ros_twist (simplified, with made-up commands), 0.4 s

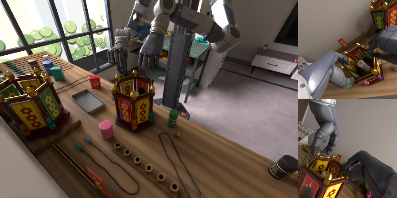R 608 -45 1012, 51 42 -75, 75 20 63, 0, tips 15 42 124, 23 51 125, 6 50 125, -10 41 60, -21 40 55. L 583 60 1034, 0 0 -100, -100 -9 0, 38, tips 15 -20 124, 24 -73 125, 6 -74 125, -10 -40 66, -21 -39 59. Base. Camera 1040 301 1307, -69 -34 -64, -47 88 4

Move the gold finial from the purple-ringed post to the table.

right_twist: {linear: {x: 0.000, y: -0.002, z: 0.000}, angular: {x: 0.00, y: 0.00, z: 0.00}}
right_gripper: {position: 0.000}
right_thumb: {thumb_x: 0.000, thumb_y: 0.000, thumb_z: 0.000}
right_index: {index_x: 0.000, index_y: 0.000, index_z: 0.000}
right_middle: {middle_x: 0.000, middle_y: 0.000, middle_z: 0.000}
right_ring: {ring_x: 0.000, ring_y: 0.000, ring_z: 0.000}
right_little: {little_x: 0.000, little_y: 0.000, little_z: 0.000}
left_twist: {linear: {x: -0.047, y: -0.160, z: -0.015}, angular: {x: 0.01, y: 0.00, z: 0.57}}
left_gripper: {position: 0.039}
left_thumb: {thumb_x: 0.000, thumb_y: 0.000, thumb_z: 0.000}
left_index: {index_x: 0.000, index_y: 0.000, index_z: 0.000}
left_middle: {middle_x: 0.000, middle_y: 0.000, middle_z: 0.000}
left_ring: {ring_x: 0.000, ring_y: 0.000, ring_z: 0.000}
left_little: {little_x: 0.000, little_y: 0.000, little_z: 0.000}
cmd_vel: {linear: {x: 0.000, y: 0.000}, angular: {z: 0.000}}
